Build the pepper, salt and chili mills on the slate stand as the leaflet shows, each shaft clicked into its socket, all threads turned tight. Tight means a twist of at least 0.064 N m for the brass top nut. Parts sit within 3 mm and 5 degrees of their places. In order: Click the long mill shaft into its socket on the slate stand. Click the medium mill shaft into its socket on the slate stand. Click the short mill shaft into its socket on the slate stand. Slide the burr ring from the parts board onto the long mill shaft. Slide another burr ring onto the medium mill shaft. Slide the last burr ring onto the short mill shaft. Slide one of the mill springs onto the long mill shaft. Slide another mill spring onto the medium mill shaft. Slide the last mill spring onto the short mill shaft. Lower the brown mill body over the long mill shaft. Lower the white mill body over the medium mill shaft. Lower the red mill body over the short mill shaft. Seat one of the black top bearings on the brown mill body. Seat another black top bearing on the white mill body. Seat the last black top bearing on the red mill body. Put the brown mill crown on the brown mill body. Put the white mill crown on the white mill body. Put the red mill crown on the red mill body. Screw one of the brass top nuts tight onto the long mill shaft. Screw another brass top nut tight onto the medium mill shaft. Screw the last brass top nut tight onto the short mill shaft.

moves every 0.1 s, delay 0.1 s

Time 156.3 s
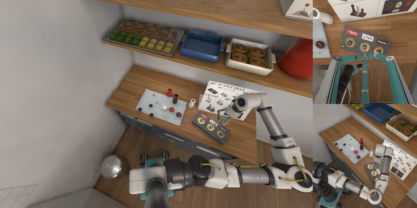C561 R616701323500600500559500419008t500489699i510505699m493504699e640644238

R497510498
R497515498
R498520498
R498530499
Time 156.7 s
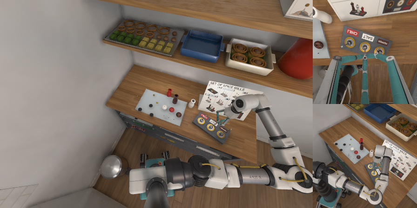C561 R616704322500600500559500419008t500489699i510505699m493504699e640644237

R498541499
R499551499
R499556499
R499552498
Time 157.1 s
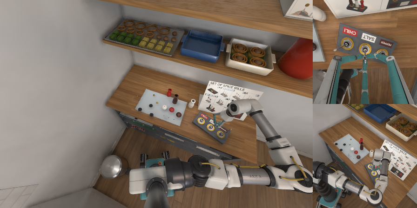C561 R616719323500600500559500419008t500489699i510505699m493504699e640643237

R499544499
R499531499
R499520499
R498510499
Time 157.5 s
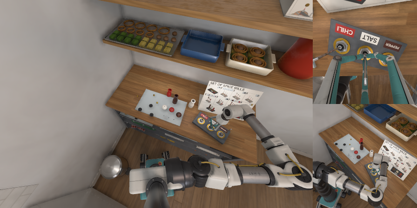C561 R616734322500600500559500419008t500489699i510505699m493504699e640643238

Re500504501
R498500499
hold
hold
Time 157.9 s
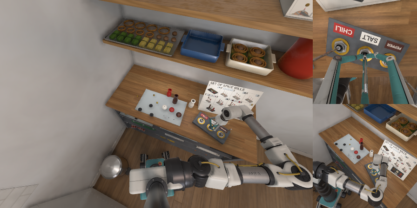C561 R616736322500600500559500419008t500489699i510506699m493504699e640644238

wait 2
R499499499500501499500t500503499i495497498m504498499
Rt500499500i500500501m501500500
Ri501500500m499500500
R499497499500500500500t500499500i501501500m499501500
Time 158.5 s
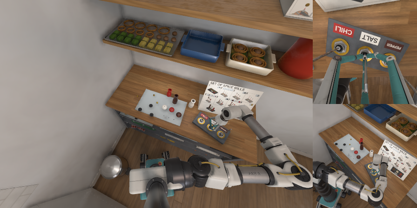C561 R616735322500600500558500419010t500488699i511506700m492505699e640644238

R499486499t500498500i502501500m498501500
R499472499t500497500i502501500m498501500
R499455499t500495500i504502500m494503500
R499443499m494503500
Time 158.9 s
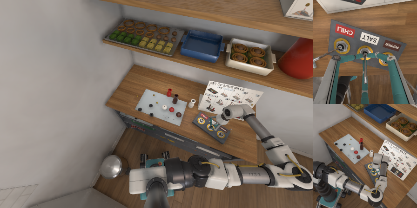C561 R616732322500600500558500419014t500486699i513507700m490506699e640644237

R499437499t500497501i502502500
R498436499e501504500
R493445501e501506509
R485457504
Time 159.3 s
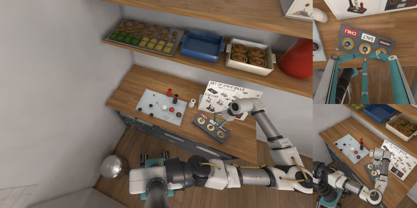C561 R616713322500600501558500419024t500481700i516509700m484509699e640643236

R472473508
R460486512
R449499515
R442509517
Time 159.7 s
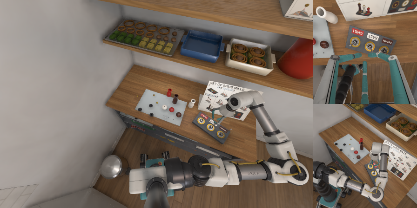C561 R608702325500600500558500419024t500481700i516509700m484509699e640646244

R438517517
R437521517
R437523515
R437523514
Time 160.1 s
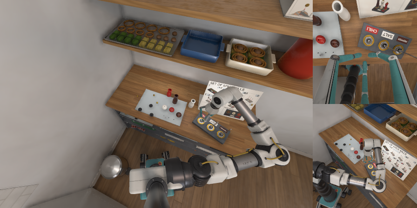C562 R589706331501600500558500419024t500481700i516509700m484509699e639653261

R437523513
R438523513e479523550
R438523513e475522550
R438523513e473521548
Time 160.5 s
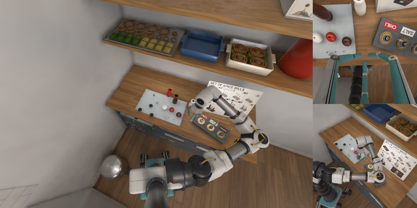C562 R566716337501600500558499419024t500481700i516509700m484509699e633663280

R438524513
R438525513
R438525513
R439525514
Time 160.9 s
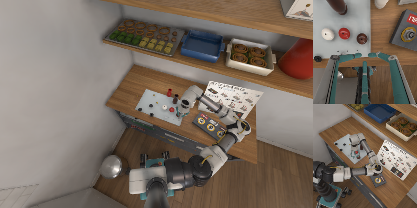C562 R548723341501600500558499419024t500481700i516509700m484509699e622670298

R441525513
R445524512
R455520509
R466514506
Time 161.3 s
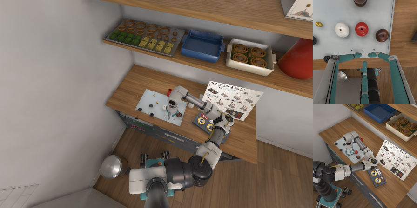C562 R528732346501600500558499419024t500481700i516509700m484509699e607678312

R480508503
hold
hold
hold
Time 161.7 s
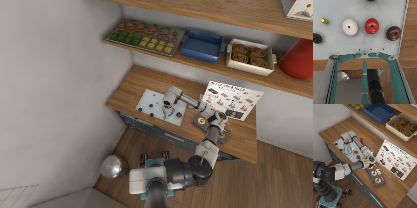C562 R520736348501600500558500419024t500481700i516509700m484509699e600681317

hold
hold
hold
R499510500
R499521500
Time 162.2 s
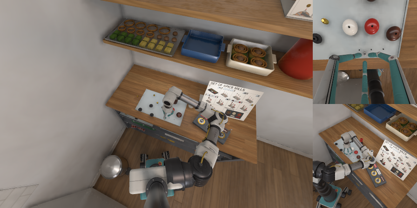C562 R520736348500600500558500419024t500481700i516509700m484509699e600681317

R500528500
R500525500
R500516499
R499507499
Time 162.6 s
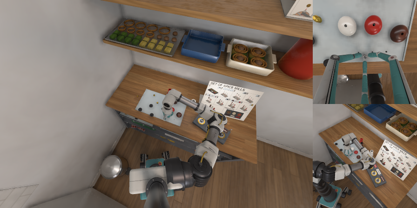C562 R520745348500600500558500419024t500481700i516509700m484509699e601684316

hold
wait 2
Rt500506500i495497500m504498500
hold
Rt500506500i495497500m504498500
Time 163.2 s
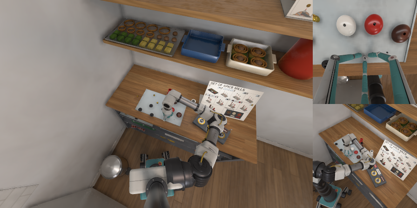C562 R520746348500600500558500419022t500483700i515509700m485509699e601685315

Rt500506500i495497500m504498500
Rt500506500i495497500m504498500
Rt500501500i499499500m500499500
Rt500504498i494496497m505496498
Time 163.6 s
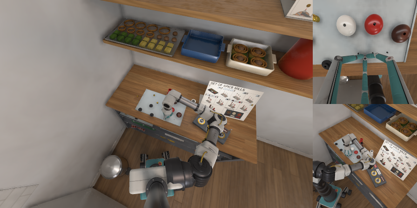C562 R520746348500600500558500419010t500490700i510506700m489507700e601685315

Rt500509496i489493494m511494495
Ri489493495
hold
hold
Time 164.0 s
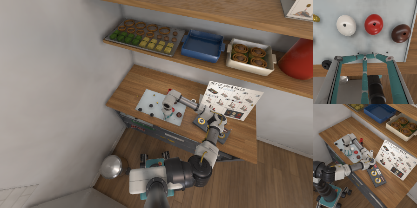C562 R520746348500600500558500419008t500491699i509506699m490506699e601685315

R499487499
R500475499
R504467498
R510467497
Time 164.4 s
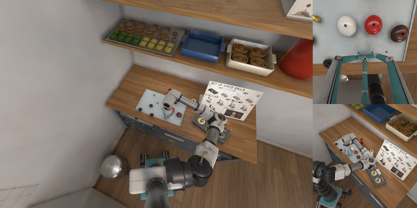C562 R520743348500600500558500419008t500491699i509506699m490506699e601684316

R525469495
R540469494
R553469492
R559470490
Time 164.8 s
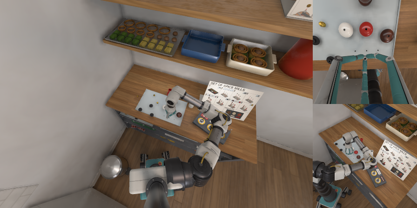C562 R527732347500600500558500419008t500491699i509506699m490506699e607678313

R561471490
R562471491499499500500
R562470491
R561469491
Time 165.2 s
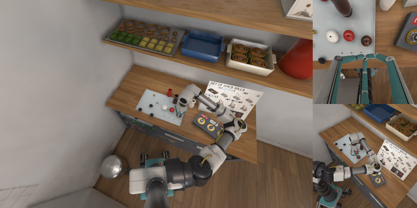C562 R547723345500600500558500419008t500491699i509506699m490506699e621671300

R560468491
R560468491
R560469491
R561471491
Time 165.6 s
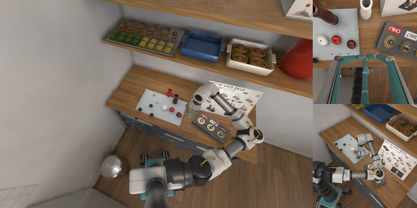C562 R568713342499600500559500419008t500491699i509506699m490506699e631663284

R561476491
R559481492
R549488493
R536493495
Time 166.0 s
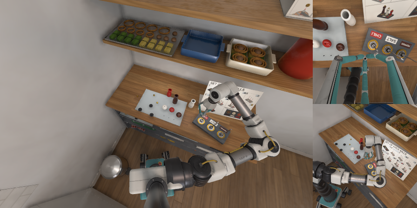C562 R589704339499600500559500419008t500491699i509506699m490506699e637656269

R520499497
R508503498
R501504499
R499504499
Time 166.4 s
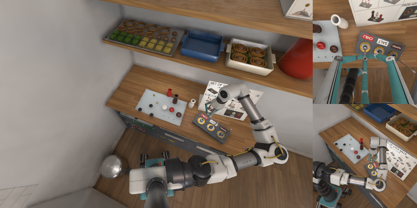C562 R599703338500600500559500419008t500491699i509506699m490506699e639654263

Rm511496496
R499502499
hold
R499501499
